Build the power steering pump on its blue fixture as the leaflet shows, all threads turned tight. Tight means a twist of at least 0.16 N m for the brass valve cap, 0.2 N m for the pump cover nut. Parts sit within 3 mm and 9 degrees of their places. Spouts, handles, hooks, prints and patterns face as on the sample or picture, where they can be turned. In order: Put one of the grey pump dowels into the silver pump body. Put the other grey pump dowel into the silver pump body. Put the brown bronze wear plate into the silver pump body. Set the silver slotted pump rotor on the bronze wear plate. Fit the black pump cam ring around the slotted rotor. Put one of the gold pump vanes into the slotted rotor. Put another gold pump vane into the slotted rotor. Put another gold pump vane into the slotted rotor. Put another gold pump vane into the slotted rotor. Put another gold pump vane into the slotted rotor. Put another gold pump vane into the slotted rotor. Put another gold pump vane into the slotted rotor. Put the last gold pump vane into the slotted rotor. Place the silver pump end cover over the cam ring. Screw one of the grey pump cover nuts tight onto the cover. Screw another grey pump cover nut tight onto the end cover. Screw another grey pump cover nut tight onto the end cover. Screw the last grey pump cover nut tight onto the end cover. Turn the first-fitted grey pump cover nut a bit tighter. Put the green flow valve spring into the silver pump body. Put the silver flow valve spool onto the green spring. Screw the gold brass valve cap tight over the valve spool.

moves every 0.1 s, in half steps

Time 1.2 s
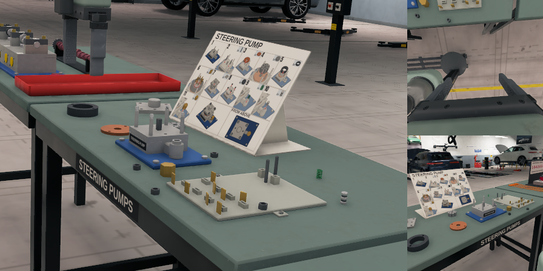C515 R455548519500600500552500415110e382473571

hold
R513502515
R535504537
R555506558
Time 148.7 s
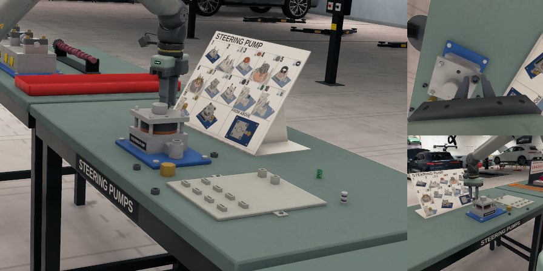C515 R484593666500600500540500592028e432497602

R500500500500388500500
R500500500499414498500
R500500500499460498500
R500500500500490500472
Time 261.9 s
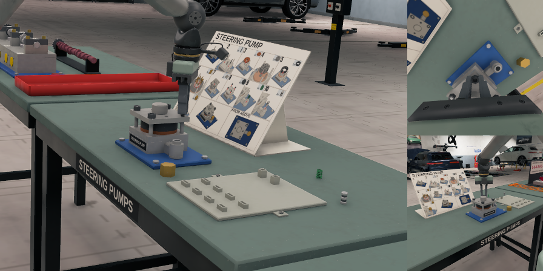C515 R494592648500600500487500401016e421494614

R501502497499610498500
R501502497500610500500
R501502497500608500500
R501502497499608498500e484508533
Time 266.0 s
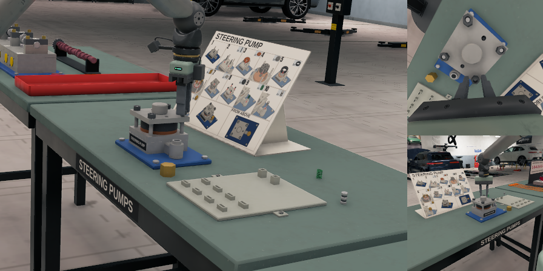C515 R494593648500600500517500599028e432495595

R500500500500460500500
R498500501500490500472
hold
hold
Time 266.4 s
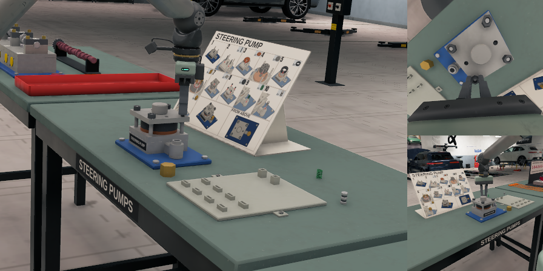C515 R494593648501600500499500600016e433495593

hold
R499500498500528500500
R499500498500574500500
R499500498500604500500
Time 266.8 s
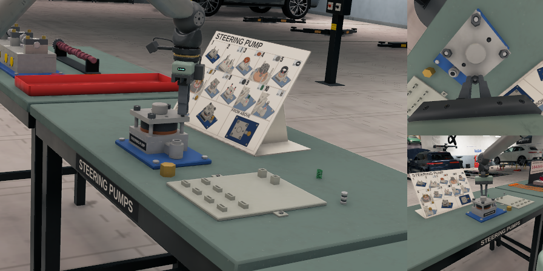C515 R494593648501600500515500599016e432494595

R499500498500612500500
R499500498500614500500
R499500498500614500500
R499500498500612500500
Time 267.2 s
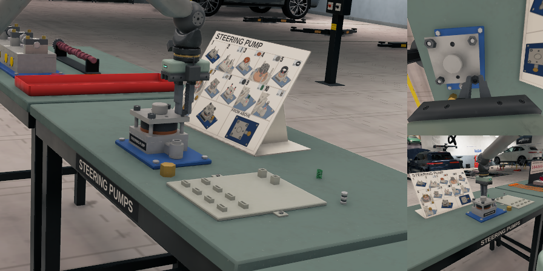C515 R494593648500600500590500544016e428493601

R499500498500614500500
R499500498502614499500
R499500498502612499500
R499500498500612500500
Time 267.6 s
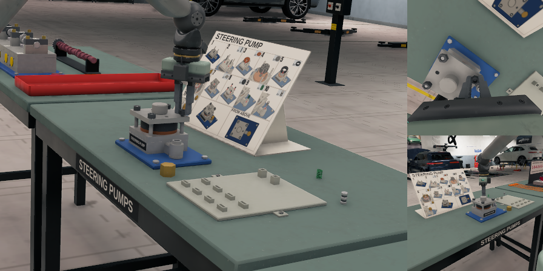C515 R494593648500600500595500469016e425493606

R499500498500612500500
R499500498500614500500
R499500498500614500500
R499500498500614500500
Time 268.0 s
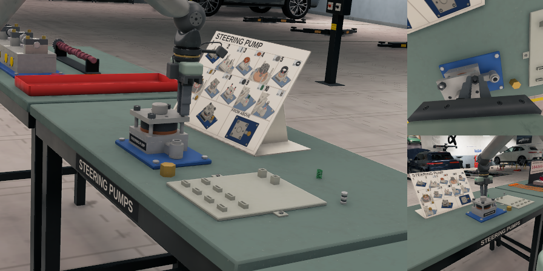C515 R494593648500600500537500407016e422493612

R499500498500612500500
R499500498500612500500
R499500498500614500500
R499500498500612500500
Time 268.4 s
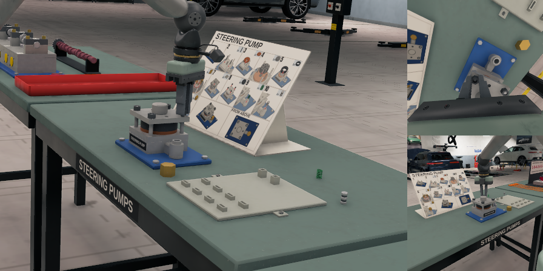C515 R494593648500600500444500417016e419494617

R499500498500612500500
R499500498500614500500
R499500498500612500500e482512535
R499500498499612498500
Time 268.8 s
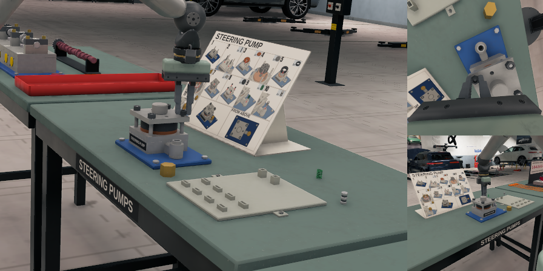C515 R494593648500600500402500479016e416496624

R499500498499612498500
R499500498500588500500
R499500498500540500500
hold
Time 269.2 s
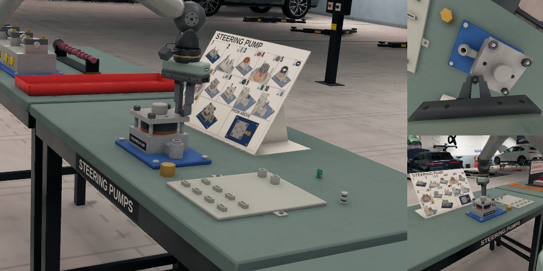C515 R494593648500600500413500549016e413498629

R500500500500500500500
hold
hold
R499500498500500500512
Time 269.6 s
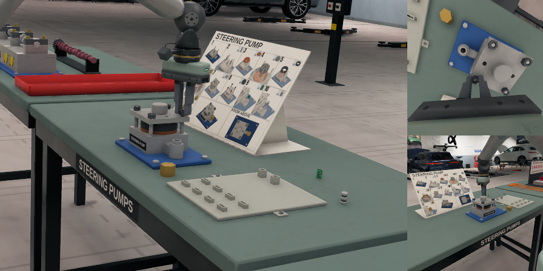C515 R494593648500600500413500550019e413498629

hold
R500500500
hold
R501500502500472500500
R500500500500426500500
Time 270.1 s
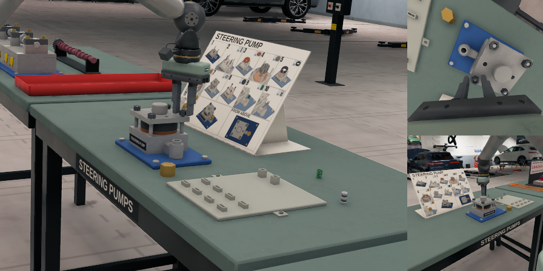C515 R494593648500600500412500547028e414498628

R500500500500398500500
R500500500499390498500
R500500500499388498500
R499500498500386500500
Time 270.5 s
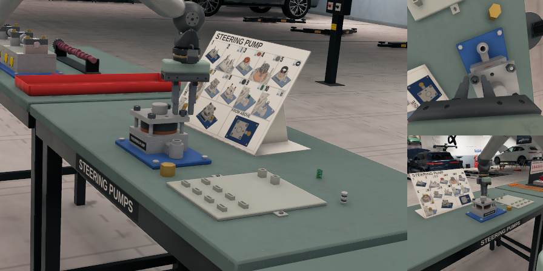C515 R494593648501600500408501462028e416495622

R502500499500386500500
R500500500500388500500
R500500500498388501500
R500500500498388501500
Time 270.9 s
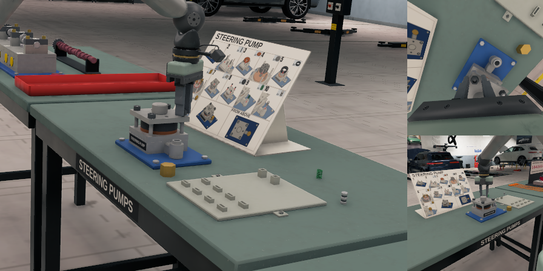C515 R494593648501600500470500405028e420494616

R500500500500388500500
R500500500500386500500
R500500500500388500500
R500500500500388500500
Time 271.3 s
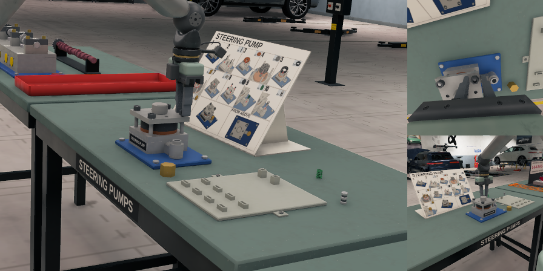C515 R494593648501600500554500416028e423493610

R500500500498388501500
R500500500498388501500
R500500500500388500500
R500500500500386500500
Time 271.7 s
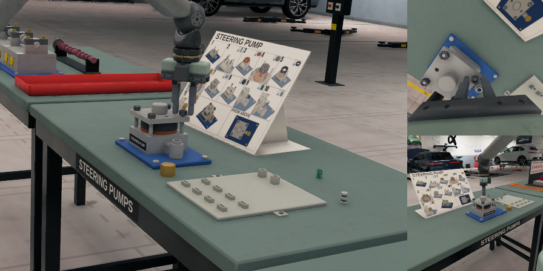C515 R494593648500600500597500476028e426493604

R500500500500386500500
R500500500500388500500
R500500500500388500500
R500502500500388500500
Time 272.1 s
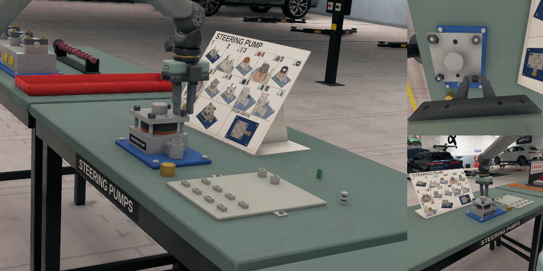C515 R494593648501600500580499560028e430494598

R500500500500388500500
R500500500498388501500
R500500500500414500500
R500500500500460500500
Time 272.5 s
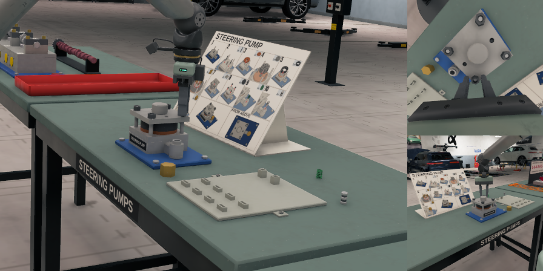C515 R494593648500600500509500600028e434495593

R500498500500490500472
hold
hold
hold
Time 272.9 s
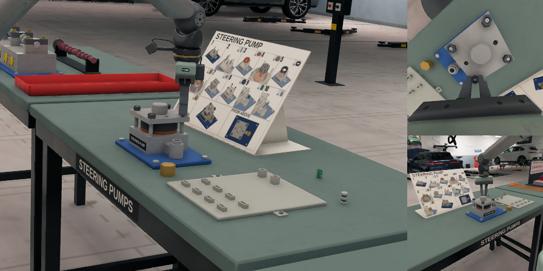C515 R494593648500600500499500600016e434496593

R499500498500526500500
R499502498500574500500
R499502498500604500500
R499502498500612500500
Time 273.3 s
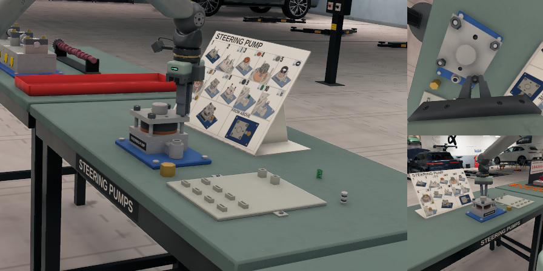C515 R494593648500600500545500589016e432495596

R499502498500614500500
R499502498500614500500
R499502498500614500500
R499502498500612500500
